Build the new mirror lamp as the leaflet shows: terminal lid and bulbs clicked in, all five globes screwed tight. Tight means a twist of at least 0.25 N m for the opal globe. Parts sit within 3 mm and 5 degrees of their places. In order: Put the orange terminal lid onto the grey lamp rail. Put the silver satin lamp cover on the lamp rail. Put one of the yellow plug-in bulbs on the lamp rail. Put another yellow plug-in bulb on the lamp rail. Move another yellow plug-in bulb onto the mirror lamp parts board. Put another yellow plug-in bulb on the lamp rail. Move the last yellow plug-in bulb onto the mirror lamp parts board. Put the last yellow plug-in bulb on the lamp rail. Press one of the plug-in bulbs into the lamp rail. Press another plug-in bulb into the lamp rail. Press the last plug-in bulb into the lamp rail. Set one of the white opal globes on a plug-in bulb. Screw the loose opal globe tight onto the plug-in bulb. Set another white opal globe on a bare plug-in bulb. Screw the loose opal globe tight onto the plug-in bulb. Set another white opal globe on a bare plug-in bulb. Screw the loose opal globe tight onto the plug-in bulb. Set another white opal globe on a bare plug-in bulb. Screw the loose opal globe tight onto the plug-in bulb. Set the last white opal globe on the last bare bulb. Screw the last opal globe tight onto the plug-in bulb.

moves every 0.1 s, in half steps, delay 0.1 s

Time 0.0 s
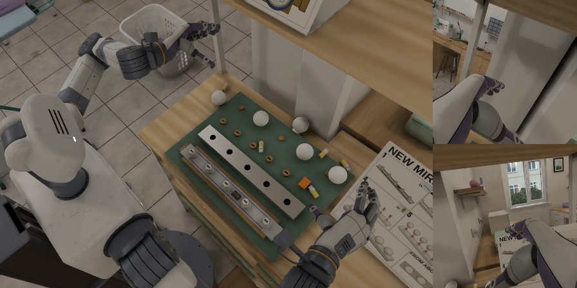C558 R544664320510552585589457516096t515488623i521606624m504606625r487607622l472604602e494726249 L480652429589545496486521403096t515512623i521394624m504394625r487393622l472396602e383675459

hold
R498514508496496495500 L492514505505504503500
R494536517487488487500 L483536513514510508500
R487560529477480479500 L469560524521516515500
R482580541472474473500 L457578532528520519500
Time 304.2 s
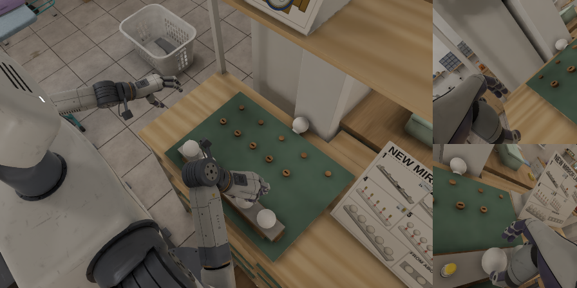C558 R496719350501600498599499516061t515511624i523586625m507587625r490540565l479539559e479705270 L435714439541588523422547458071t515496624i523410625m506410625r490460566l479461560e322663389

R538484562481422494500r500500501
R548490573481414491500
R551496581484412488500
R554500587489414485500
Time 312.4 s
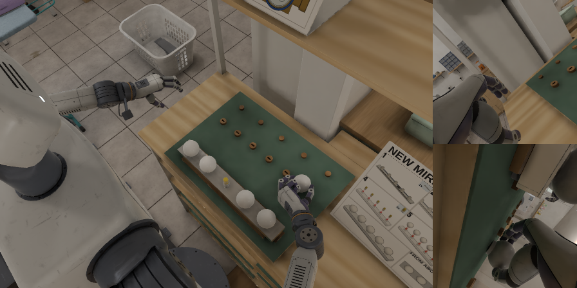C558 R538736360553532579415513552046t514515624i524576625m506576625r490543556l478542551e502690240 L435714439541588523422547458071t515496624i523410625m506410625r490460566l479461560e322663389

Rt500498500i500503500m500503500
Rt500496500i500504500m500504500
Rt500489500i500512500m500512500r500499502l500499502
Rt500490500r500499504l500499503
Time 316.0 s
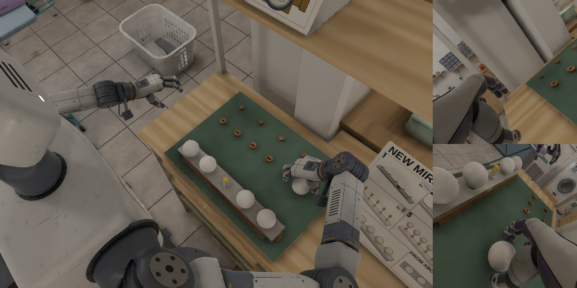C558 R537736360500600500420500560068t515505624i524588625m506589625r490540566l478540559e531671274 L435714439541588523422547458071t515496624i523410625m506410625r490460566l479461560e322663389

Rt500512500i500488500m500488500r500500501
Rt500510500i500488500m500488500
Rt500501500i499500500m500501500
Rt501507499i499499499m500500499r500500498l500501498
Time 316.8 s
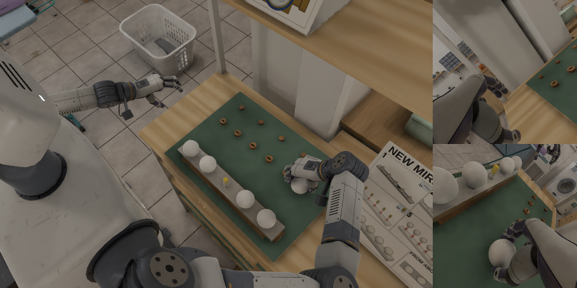C558 R537735360500600500420500560047t515517624i524580625m506579625r490540564l479539557e531671274 L435715439541588523422547458071t515496624i523410625m506410625r490460566l479461560e322663389

R500462500i499490499l500500497
R500474500m500492499r500500497l500500498
hold
Rt501516497m500493499r500501497l500501498
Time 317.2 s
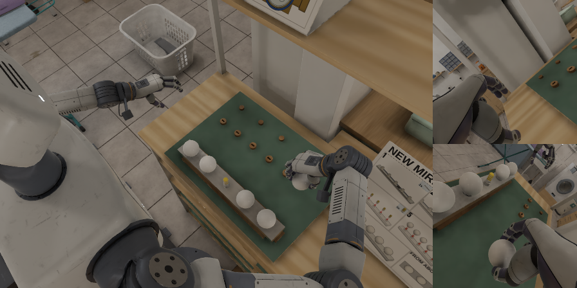C558 R537728360501600500420500560047t515516624i524578625m506578625r491540560l479539554e533669273 L435714439541588523422547458071t515496624i523410625m506410625r490460566l479461560e322663389

hold
hold
R487496502501490501500r499501498l500501499
R468492503501474501500
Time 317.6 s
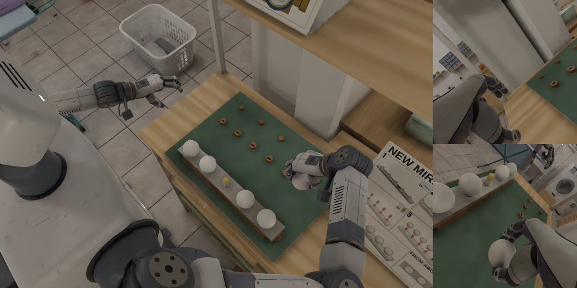C558 R538728360500600500420500560047t515516624i524578625m506578625r491541558l479540552e533668273 L435715439541588523422547458071t515496624i523410625m506410625r490460566l479461560e322663389

R442486504500454500500
R422482505499436499500r500502499l500501499e502492542
R407476507500424500500e500492557
R401474508499418501500e493494567
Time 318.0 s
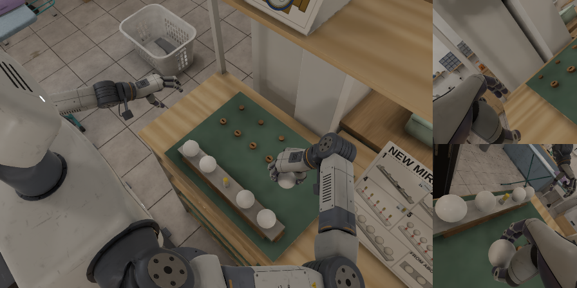C558 R524725361501600501403500526047t515516624i524578625m506578625r490542556l478541551e533668278 L435715439541588523422547458071t515496624i523410625m506410625r490460566l479461560e322663389

R396474508499414501500e487494574
R394474507499412501500
R395474505500414500500
R394474507500414500500e475482588
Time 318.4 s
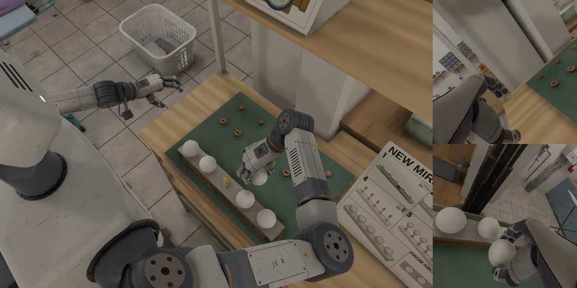C558 R502719362500600501407500464047t515516624i524578625m506578625r490543556l478542551e531667293 L435714439541588523422547458071t515496624i523410625m506410625r490460566l479461560e322663389

R405476506499424499500e483460587
R421480507497434500500e487448583
R442490504499452501500e488458564
R465502503499472501500e489476536
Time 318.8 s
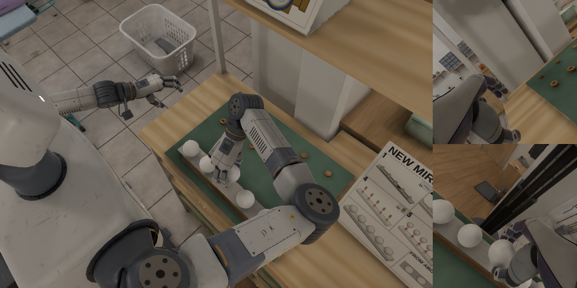C558 R484715364500600500438500422047t515516624i524578625m506578625r490543556l478542551e527660311 L435715439541588523422547458071t515496624i523410625m506410625r490460566l479461560e322663389

R482512499499486501500e491492519
R494520497500494500500
R500530500
R500538500
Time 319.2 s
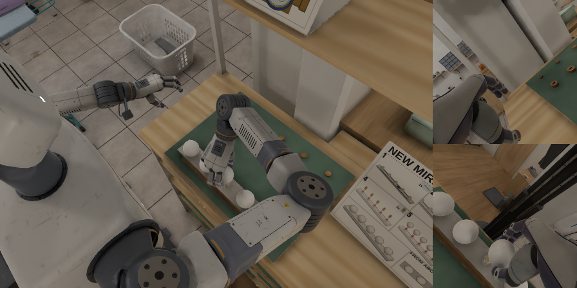C558 R480718364500600500446500416047t515516624i524578625m506578625r490543556l478542551e525657316 L435714439541588523422547458071t515496624i523410625m506410625r490460566l479461560e322663389

R500538500
R500530500
R500524500
R500520500
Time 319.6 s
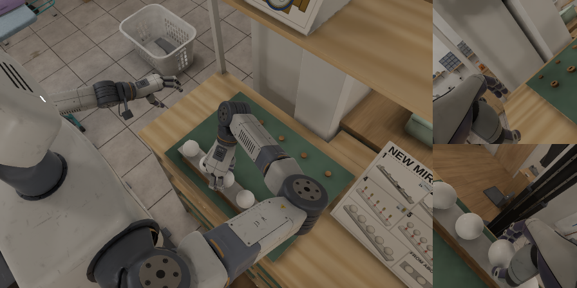C558 R480725364500600500446500416047t515516624i524578625m506578625r490543556l478542551e523660316 L435715439541588523422547458071t515496624i523410625m506410625r490460566l479461560e322663389

R500514500
hold
R500502500
hold
hold
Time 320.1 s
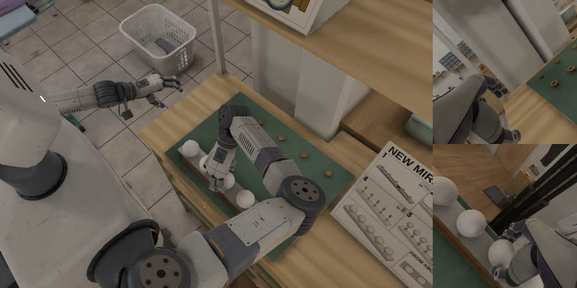C558 R480728364500600500446500416047t515516624i524578625m506578625r490543556l478542551e522662316 L435715439541588523422547458071t515496624i523410625m506410625r490460566l479461560e322663389

R500500500500520500500
R500500500500548500500
R501500499500578500500e528514442
R501500499501598501500
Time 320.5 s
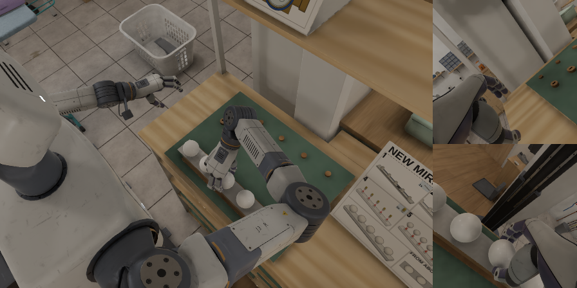C558 R480728364500600500428500431047t515516624i524578625m506578625r490543556l478542551e523663313 L435715439541588522422547458071t515496624i523410625m506410625r490460566l479461560e322663389

R501502499501610501500
R499502499500614500500
R499502499500614500500e525514395
R500502500501614501500
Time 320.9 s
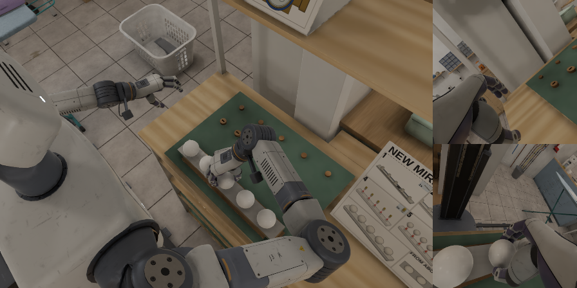C558 R480728364500600500400501503047t514516624i524578625m506578625r490543556l478542551e530668294 L435714439541588523422547458071t515496624i523410625m506410625r490460566l479461560e322663389

R499500499501614501500e501526401
R497500500503610500500e463564401
R497500500501608499500e432584411
R499500499501610499500
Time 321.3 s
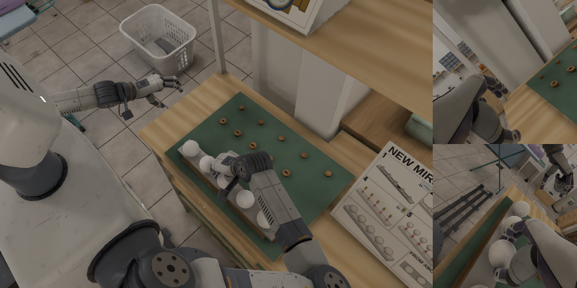C558 R480728364500600500433500575047t514516624i524578625m506578625r490543556l478542551e529674274 L435714439541588522422547458071t515496624i523410625m506410625r490460566l479461560e322663389

R499502501501610499500t504517497i499492499
R499502501501614499500
R499500501501614499500
R499500501500616497500
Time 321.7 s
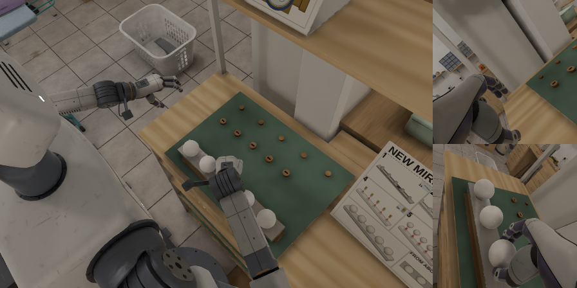C558 R480728364499600500498500600046t514516624i524578625m506578625r490543556l478542551e511690263 L435714439541588523422547458071t515496624i523410625m506410625r490460566l479461560e322663389

R499500501499616499500
R499500501499616499500
R499500501498608496500
R497500503498594496500
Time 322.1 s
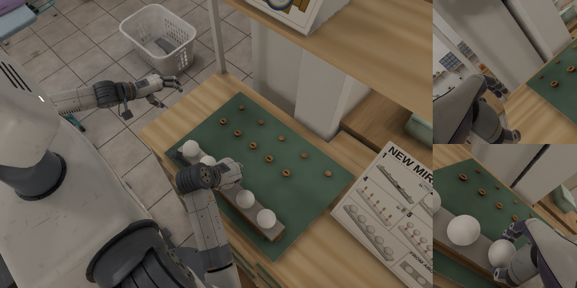C558 R480728364499600501579500561046t515516624i524578625m506578625r490543556l478542551e483703268 L435714439541588523422547458071t515496624i523410625m506410625r490460566l479461560e322663389

R499500501499568499500t502509499i499496499m500496499
R499500501499536499500t500501500i500499500m500499500
R499500501499498499500t500498500i500502500m500502500
R501500501499458499500t501496500i500504500m500504500
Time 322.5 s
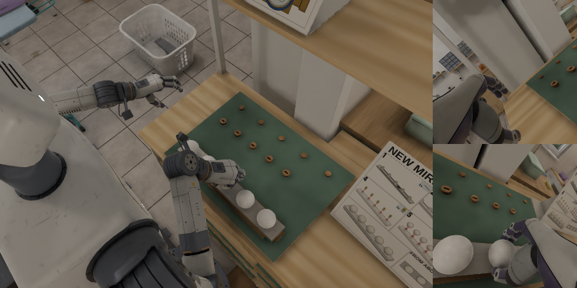C558 R480728364500600500597500526048t514515624i524579625m506578625r490543556l478542551e467705278 L435715439541588523422547458071t515496624i523410625m506410625r490460566l479461560e322663389

R501500501500426500500t501494500i500506500m500506500r500499502l500499501
R501500501500402500500t500494500m500505500r500498504l500498504
R501500501500390500500t500497500i500502500r500499503l501497504e623472441
R501500499499386501500m501501500r500499506l501499505
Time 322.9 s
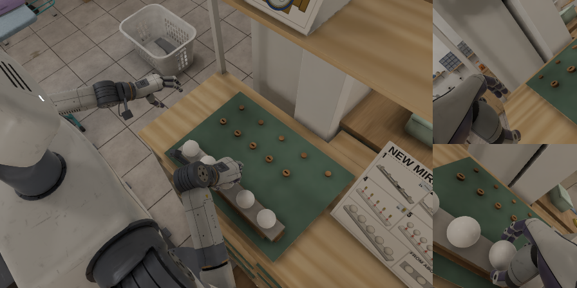C558 R480728364501600500567500574060t515509624i524585625m506584625r490541559l478540553e480704269 L435714439541588523422547458071t515496624i523410625m506410625r490460566l479461560e322663389

R500500500499384501500r500499505
R500498500500384503500r500500504l500500503
R500498500500384503500r500500502
R501498501500386503500r500500502l500500502
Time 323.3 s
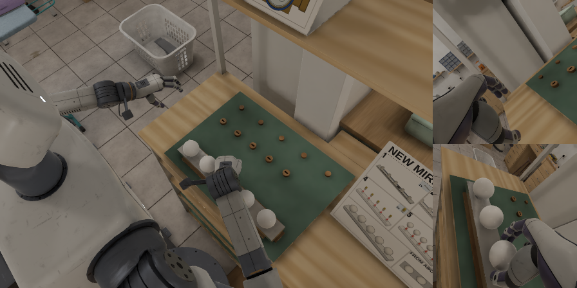C558 R480728364501600499490501599061t515509624i524584625m507585625r490541564l479539558e507693263 L435714439541588523422547458071t515496624i523410625m506410625r490460566l479461560e322663389

R501498501502386504500
R501498501502386504500
R501500501500386503500
R499498501499384501500
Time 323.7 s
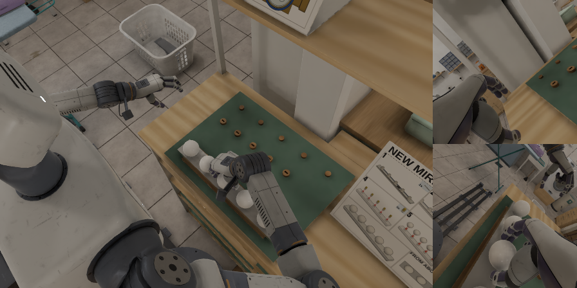C558 R480728364501600500420501560061t515509624i524584625m507585625r490541565l478539559e525678272 L435714439541588523422547458071t515496624i523410625m506410625r490460566l479461560e322663389

R499498501500384503500
R497498500500384503500
R499498499499384501500
R500498500499384499500
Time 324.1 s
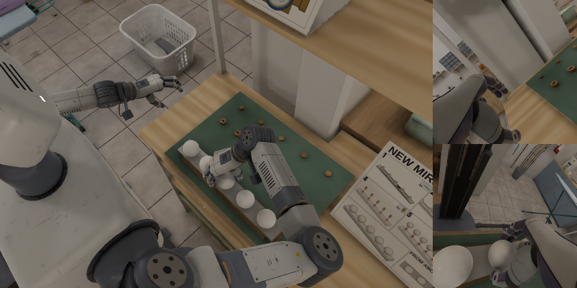C558 R480728364500600501402500481061t515509624i524584625m507585625r490541566l478539559e527672292 L435715439541588523422547458071t515496624i523410625m506410625r490460566l479461560e322663389

R500498500499384499500
R499498499497382500500e468462595
R500498500497392500500t500512500i500489500m500489500e474450585
R501498501499406499500t500513500i500488500m500488500e482446570
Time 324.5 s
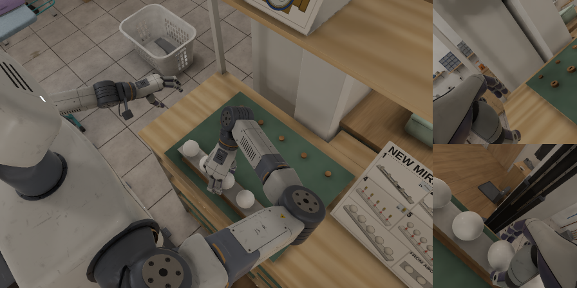C558 R480728363499600501439500421061t515509624i524584625m507585625r490541566l478539559e521666312 L435715439541588523422547458071t515496624i523410625m506410625r490460566l479461560e322663389

R503500500499432499500i500489500m500489500e488452552
R501500499499466499500t500503500i499502500m500503500
Rt500509499i499500500m500501499r500500498l501500498
R500500500t501516498i499497499m499498498r500500497
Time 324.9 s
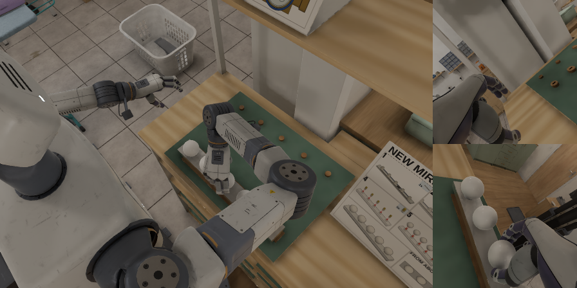C558 R480728364500600500485500401049t515513625i524578626m507578626r490541566l478539559e519657323 L435714439541588523422547458071t515496624i523410625m506410625r490460566l479461560e322663389

Rt501515498i500495499m499496498l501500497
R499500499500514500500t501517497i500491498m500492498r500500497
R497500497500542500500i500491499r500500497l500500498
R497500497500572500500i499491499m500492499l500500498
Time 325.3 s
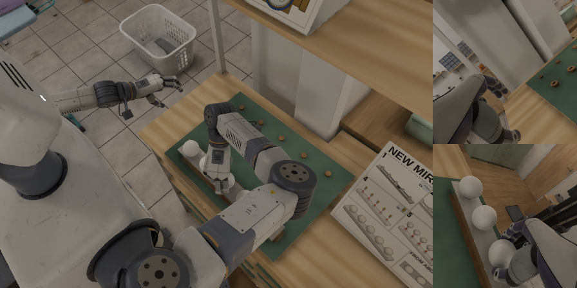C558 R480728364500600500477500403047t515516624i524577625m506577625r490540562l479539556e519657323 L435715440541588522422547458071t515496624i523410625m506410625r490460566l479461560e322663389

R499498499500596500500r500500497l500500498e535520440
R499500499501610501500m499494499l500501498
R497500500501616501500
R497500500501616501500t502518497i499493499m500494499r500501498l500501498e538522402
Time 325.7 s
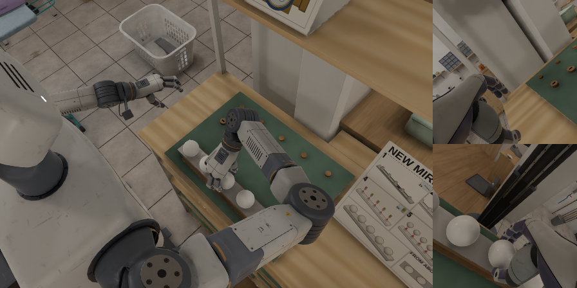C558 R480728364500600500420500440046t515515624i524577625m506577625r490540559l479540553e525662311 L435715439541588522422547458071t515496624i523410625m506410625r490460566l479461560e322663389

R499500501500614500500
R499500501500616500500
R499500501501616501500r499501499l500501499
R499500501501616501500e503528398
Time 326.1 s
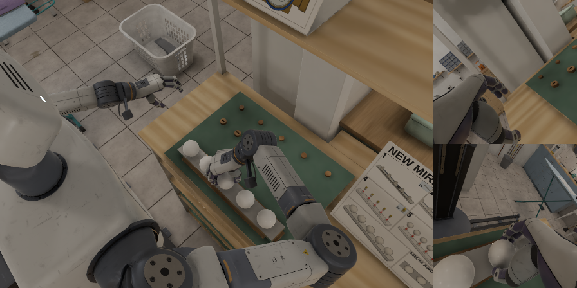C558 R480728364501600499402501519046t515515624i524577625m506577625r491541557l478541552e532666291 L435714439541588523422547458071t515496624i523410625m506410625r490460566l479461560e322663389

R496500502501616501500e467566397
R497500503503614500500i499492499r500501499e433590404
R499500501501614499500
R499500501501612499500e412578448
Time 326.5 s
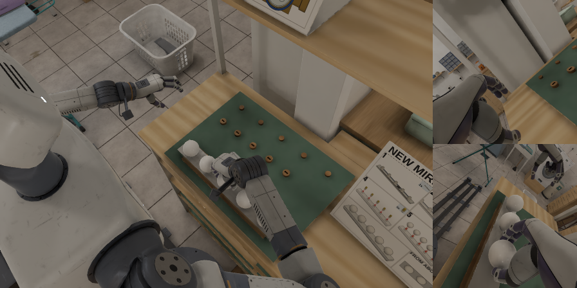C558 R480728364500600500447500585046t514515624i524576625m506576625r490542556l478542551e526678270 L435714439541588523422547458071t515496624i523410625m506410625r490460566l479461560e322663389

R500500503501614499500
R500500503501616499500
R500500503500618497500
R501498501500618497500
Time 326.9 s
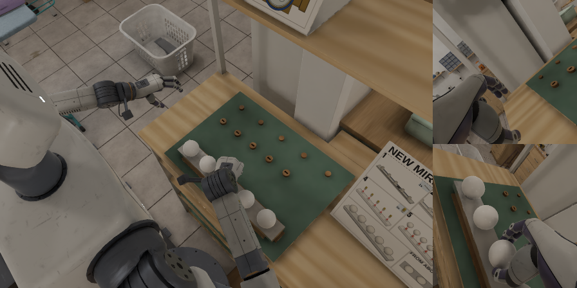C558 R480728364499600500526500597046t514515624i524576625m506577625r490543556l478542551e506694263 L435714439541588523422547458071t515496624i523410625m506410625r490460566l479461560e322663389

R501498501500618497500e371548553
R501500501500610497500
R501498501499594499500
R501498501499572499500t502511499i499496499m500496499
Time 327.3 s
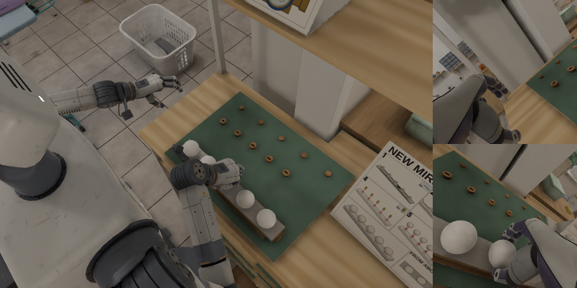C558 R480729364500600501587500549046t514515624i524577625m506577625r490543556l478542551e480704272 L434714439541588523422547458071t515496624i523410625m506410625r490460566l479461560e322663389

R501498501499542499500t500502500i500499500m500499500
R501498501499504499500t500498500i500502500m500502500
R501500501499462499500t500496500i500504500m500504500e543498477
R501500501500428500500t501494500i500507500m500507500r500499501l500499501
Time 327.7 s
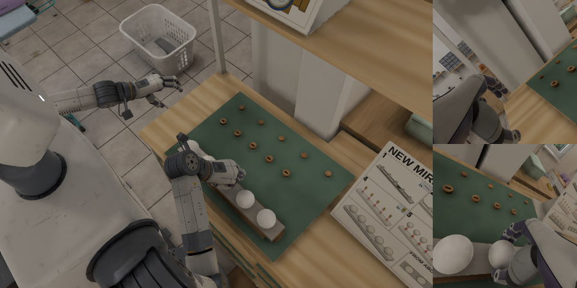C558 R480728364500600500595500531050t514513624i524578625m506578625r490543556l478542551e470705278 L435715439541588523422547458071t515496624i523410625m506410625r490460566l479461560e322663389

R503500500500404500500m500506500r500497503l500500503e603480440
R500500500500390500500t501498500r500498506l500499504
R500500500500386500500m500501500
R497498500500386503500r500500503l501498504e632438468
